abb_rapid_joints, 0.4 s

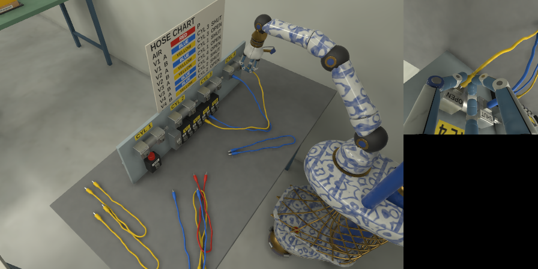R joints 17 45 18 50 -12 79 -104, 672 -88 196, 14 1 -99, -20 98 -2, 6, tips 0 -16 145, 6 7 144, -5 7 142. Torso joints 506. Base. Camera 183 897 1042, 38 -48 -79, -78 -62 0
MoveAbsJ [17.0,44.8,18.4,50.5,-12.2,78.5,-104.3], vmax, fine, tool0;
g_MoveTo 6.3;
Set_thumb [0.0,-15.9,145.4];
Set_index [5.8,6.7,143.7];
Set_middle [-5.5,6.7,142.0];
Set_torso [505.6];
Set_base [0.0,0.0,0.0];

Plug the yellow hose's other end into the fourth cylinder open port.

MoveAbsJ [17.7,43.3,18.7,53.4,-11.8,75.4,-104.2], vmax, fine, tool0;
g_MoveTo 9.1;
Set_thumb [0.0,6.0,132.4];
Set_index [-14.2,-10.2,125.8];
Set_middle [12.3,-7.3,126.9];
Set_base [0.1,-0.1,0.0];
